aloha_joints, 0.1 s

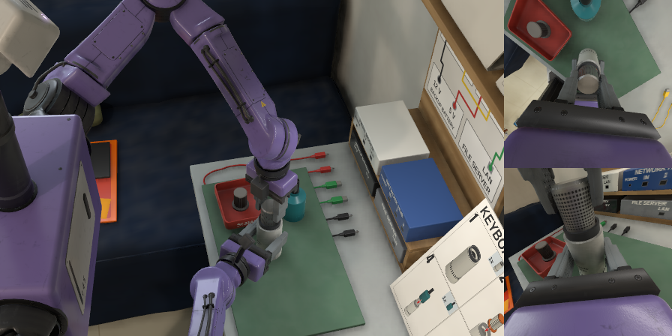R joints 43 5 85 79 -59 34 93, 450 236 74, 59 78 -19, 80 -60 0, 55. L joints 127 46 34 116 -58 -66 -63, 449 236 157, 0 0 -100, 72 -70 0, 37. Torso joints 820. Camera 356 -673 1314, 4 66 -75, 100 -5 1
[2.224, 0.802, 0.595, 2.019, -1.017, -1.149, -1.105, 0.40, 0.756, 0.079, 1.477, 1.376, -1.022, 0.596, 1.618, 0.58, 0.820]

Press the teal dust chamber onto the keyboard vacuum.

[2.221, 0.800, 0.595, 2.016, -1.016, -1.148, -1.106, 0.60, 0.757, 0.078, 1.476, 1.375, -1.020, 0.597, 1.615, 0.48, 0.820]
